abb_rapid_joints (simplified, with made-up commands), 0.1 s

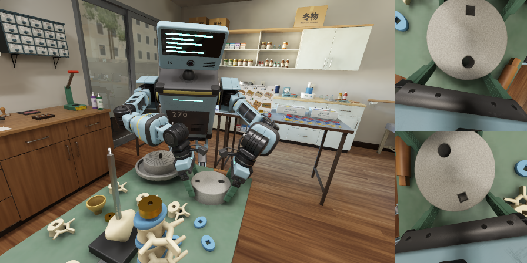R joints 112 7 -83 66 -94 72 -26, 601 54 32, 3 34 -94, 99 -13 -1, 110. L joints 99 30 -57 71 -98 92 -64, 618 181 31, -6 -35 -93, -99 15 1, 110. Torso joints 304. Base. Camera 1183 54 449, -94 1 -33, -1 100 4
T_ROB_R: MoveAbsJ [111.7,6.8,-83.0,65.7,-93.8,72.1,-25.8], v10, fine, tool0;
T_ROB_R: g_MoveTo 110.0;
T_ROB_L: MoveAbsJ [98.5,29.6,-57.2,70.6,-98.1,92.0,-64.1], v10, fine, tool0;
T_ROB_L: g_MoveTo 110.0;
Set_torso [304.5];
Set_base [0.0,0.0,0.0];

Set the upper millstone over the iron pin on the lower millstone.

T_ROB_R: MoveAbsJ [112.4,6.4,-82.2,66.6,-93.7,71.1,-24.2], v150, fine, tool0;
T_ROB_L: MoveAbsJ [98.9,29.1,-56.6,72.4,-96.8,92.0,-62.1], v150, fine, tool0;
